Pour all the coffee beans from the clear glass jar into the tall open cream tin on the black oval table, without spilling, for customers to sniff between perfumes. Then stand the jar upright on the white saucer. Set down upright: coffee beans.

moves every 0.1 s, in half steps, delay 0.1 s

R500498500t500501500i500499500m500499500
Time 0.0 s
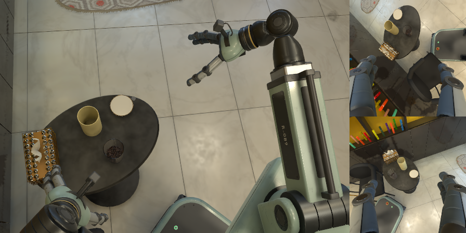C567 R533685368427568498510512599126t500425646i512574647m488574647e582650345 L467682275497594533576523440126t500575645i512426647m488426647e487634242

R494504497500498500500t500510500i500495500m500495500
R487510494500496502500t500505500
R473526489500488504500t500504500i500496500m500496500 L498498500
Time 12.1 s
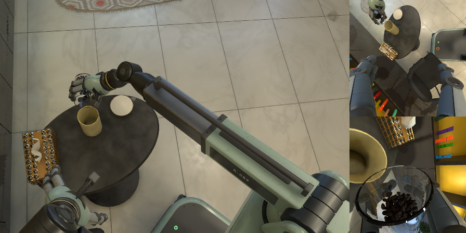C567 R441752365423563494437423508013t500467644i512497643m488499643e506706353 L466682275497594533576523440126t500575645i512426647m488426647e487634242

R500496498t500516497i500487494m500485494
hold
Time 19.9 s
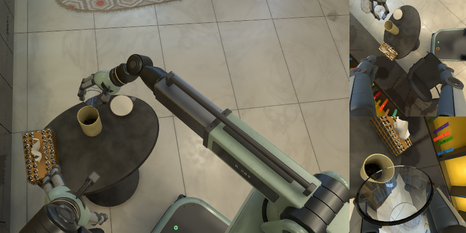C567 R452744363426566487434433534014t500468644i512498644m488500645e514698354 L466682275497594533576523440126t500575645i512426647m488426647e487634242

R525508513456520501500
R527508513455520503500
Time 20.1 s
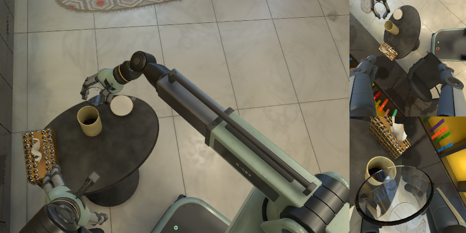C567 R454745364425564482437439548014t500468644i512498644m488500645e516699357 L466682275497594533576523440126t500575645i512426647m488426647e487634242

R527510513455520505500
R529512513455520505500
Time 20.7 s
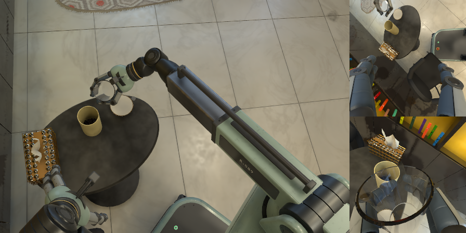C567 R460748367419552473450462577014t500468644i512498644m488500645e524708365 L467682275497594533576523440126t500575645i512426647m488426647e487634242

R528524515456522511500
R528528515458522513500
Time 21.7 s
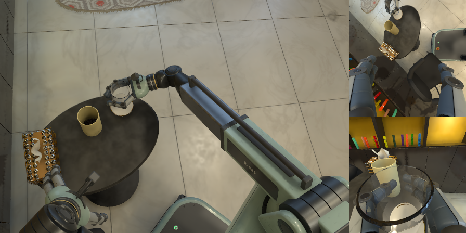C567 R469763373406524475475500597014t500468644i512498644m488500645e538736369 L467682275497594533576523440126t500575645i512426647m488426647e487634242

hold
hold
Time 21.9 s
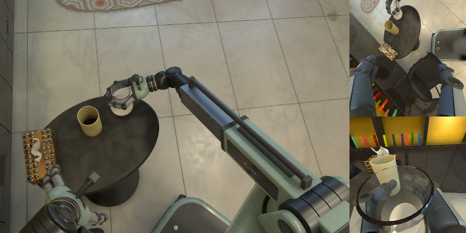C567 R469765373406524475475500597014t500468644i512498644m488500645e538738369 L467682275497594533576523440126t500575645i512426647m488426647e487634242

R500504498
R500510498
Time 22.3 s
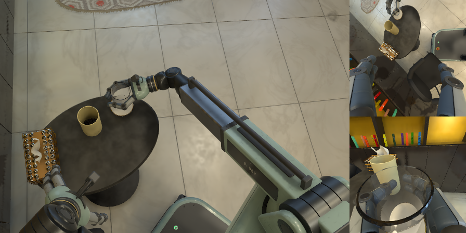C567 R469766373406524475475500597014t500468644i512498644m488500645e538738369 L467682275497594533576523440126t500575645i512426647m488426647e487634242

R500532498
R500530498
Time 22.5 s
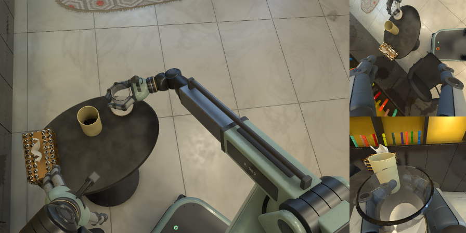C567 R469768373406524476475501597014t500468644i512498644m488500645e538740369 L467682275497594533576523440126t500575645i512426647m488426647e487634242

R500522500
R500514500
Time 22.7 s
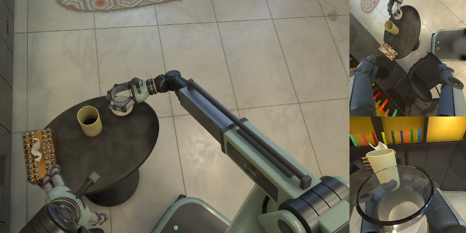C567 R469771373406524476475501597014t500468644i512498644m488500645e538743369 L467682275497594533576523440126t500575645i512426647m488426647e487634242

hold
hold
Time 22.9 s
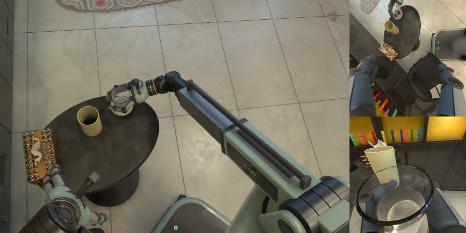C567 R469773373406524476475501597014t500468644i512498644m488500645e537744369 L467682275497594533576523440126t500575645i512426647m488426647e487634242

hold
R500502498500500500500t500508499i500493497m500492496
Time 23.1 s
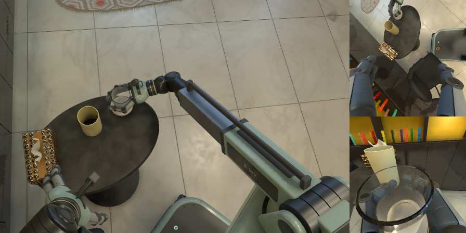C567 R469773373406525476475501597014t500468644i512498644m488500645e537744369 L467682275497594533576523440126t500575645i512426647m488426647e487634242

R500504498t500499500i500499500m500499500
Rt500498500i500502500m500502500
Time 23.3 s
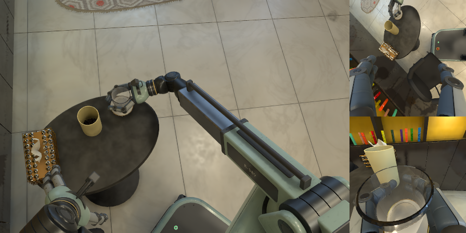C567 R469773373406525476475501597014t500468644i512498644m488500646e538744369 L467682275497594533576523440126t500575645i512426647m488426647e487634242

R500504500t500497500i500504500m500504500
Rt500491501i500517500m500516500
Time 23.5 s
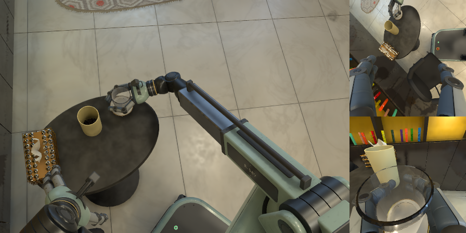C567 R470773373406525476475500597019t500465644i512500645m488502646e538744369 L467682275497594533576523440126t500575645i512426647m488426647e487634242

Rt500475501i500543500m500536499
Rt500460499i500552500m500547500
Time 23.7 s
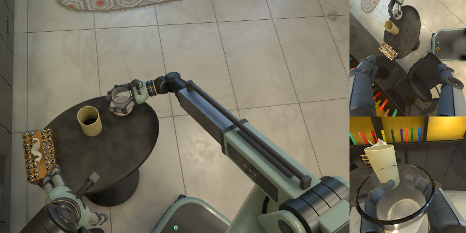C567 R470773373406525476475501597025t500463644i512503645m488506646e538745369 L467682275497594533576523440126t500575645i512426647m488426647e487635242

Rt500458495i500545502m500550500
Rt500480499i500539500m500541500
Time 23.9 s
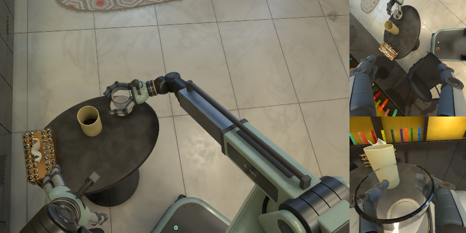C567 R470774373406525476475501597072t500443646i512533647m488531647e538745369 L467682275497594533576523440126t500575645i512426647m488426647e487634242

Rt500497501
R502498500t500504503
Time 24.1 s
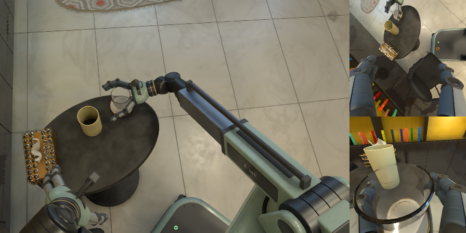C567 R470774373406525476475501597122t500420642i512558648m488560648e538745369 L467682275497594533576523440126t500575645i512426647m488426647e487634242

hold
hold
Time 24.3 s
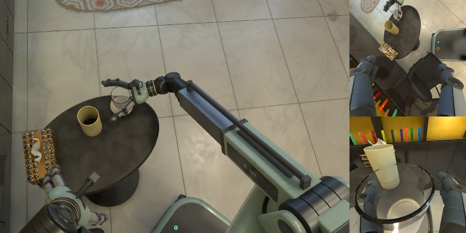C567 R470774373406524476475501597126t500423645i512570647m488571647e538745369 L467682275497594533576523440126t500575645i512426647m488426647e487634242

R502498500t500502501
hold
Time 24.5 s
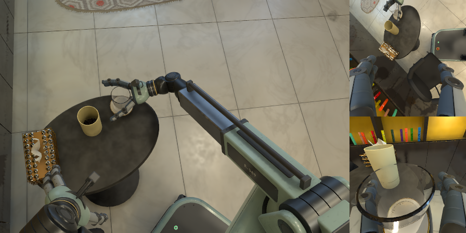C567 R470774373406524476475501597126t500424645i512571647m488572647e538745369 L467682275497594533576523440126t500575645i512426647m488426647e487634242

R504498500t500502500
hold
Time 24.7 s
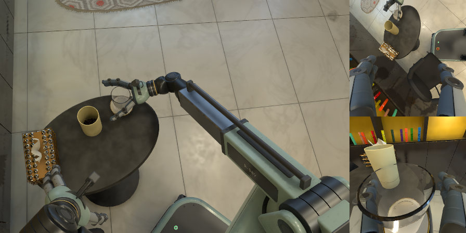C567 R470773373406524476475501597126t500425646i512571647m488572647e538745369 L467682275497594533576523440126t500575645i512426647m488426647e487634242

R504496500
Rt500499500
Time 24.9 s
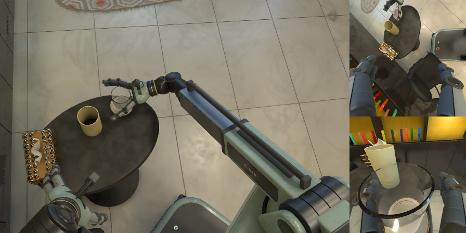C567 R470773373406524476475501597126t500426646i512571647m488572647e538745369 L467682275497594533576523440126t500575645i512426647m488426647e487634242

R504496500
hold
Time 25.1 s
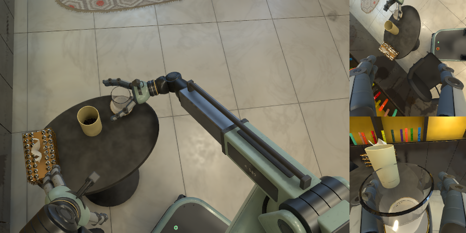C567 R471773373406524476475501597126t500426645i512571647m488572647e538745369 L467682275497594533576523440126t500575645i512426647m488426647e487634242

hold
Rt500502500
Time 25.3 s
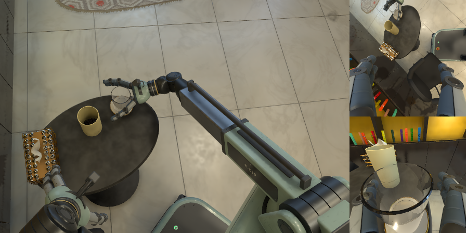C567 R471773373406524476475501597126t500425646i512571647m488572647e539745369 L467682275497594533576523440126t500575645i512426647m488426647e487634242

hold
hold
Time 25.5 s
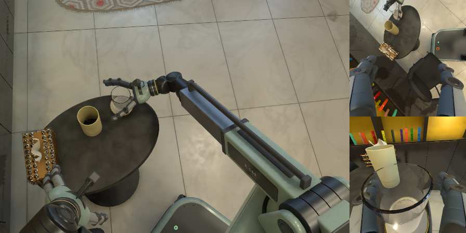C567 R471773373406524476475501597126t500425646i512571647m488572647e539745369 L467682275497594533576523440126t500575645i512426647m488426647e487634242

R506498503
R514496504
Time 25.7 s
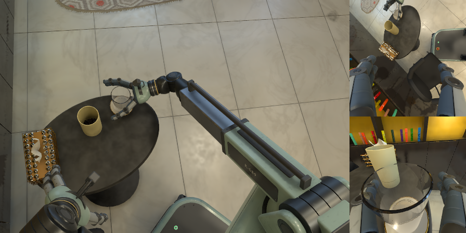C567 R471773373406524476475501597126t500427646i512571647m488572647e539745369 L467682275497594533576523440126t500575645i512426647m488426647e487634242

R527490507
R543486509
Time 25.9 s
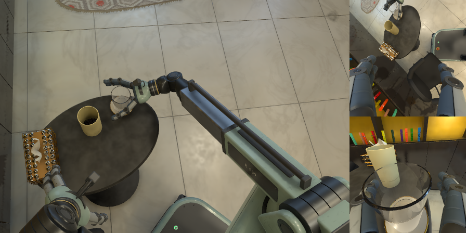C567 R472773373406524476475501597126t500427646i512571647m488572647e539744370 L467682275497594533576523440126t500575645i512426647m488426647e487634242

R561478515
R576470519
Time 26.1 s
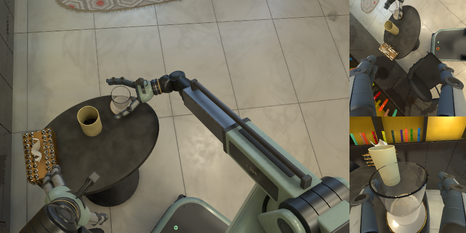C567 R475772374406524476475501597126t500427646i512571647m488572647e542744370 L467682275497594533576523440126t500575645i512426647m488426647e487634242

R588458522
R592450523500500496500
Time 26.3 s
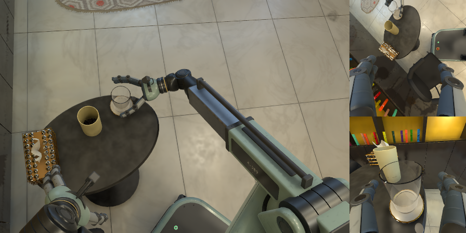C567 R481770376406524476476501597126t500427646i512571647m488572647e547742371 L467682275497594533576523440126t500575645i512426647m488426647e487634242

R584442522504500484500
R572440519507498471500
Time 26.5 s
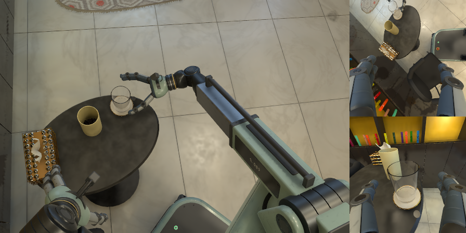C567 R488766378406525476476501597126t500427646i512571647m488572647e554738372 L467682275497594533576523440126t500575645i512426647m488426647e487634242

R555440513511498461500
R543442511511498457500
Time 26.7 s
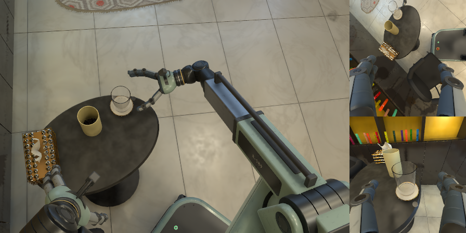C567 R495762379408531477475501597126t500427646i512571647m488572647e559730373 L467682275497594533576523440126t500575645i512426647m488426647e487634242

R535442508511500457500
R531442508511500457500
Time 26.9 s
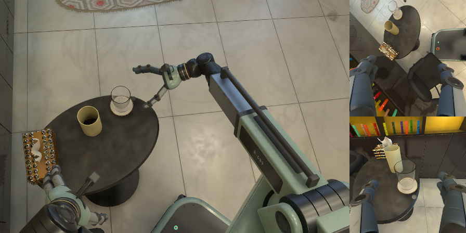C567 R499757380413543477475501597126t500427646i512571647m488572647e560720373 L467682275497594533576523440126t500575645i512426647m488426647e487634242

R527438507511500461500
R523434507510500465500
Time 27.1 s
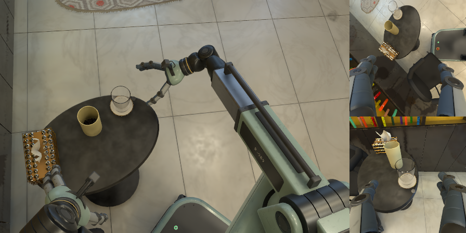C567 R502753381419554479475501597126t500427646i512571647m488572647e560711372 L467682275497594533576523440126t500575645i512426647m488426647e487634242

R520436504507500473500
R516440504506500481500
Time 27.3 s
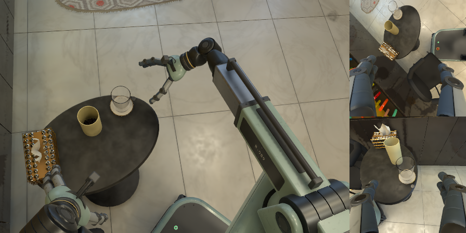C567 R505748382425563481475500597126t500427646i512571647m488572647e559702371 L467682275497594533576523440126t500575645i512426647m488426647e487634242

R512454503503500488500
R508466503
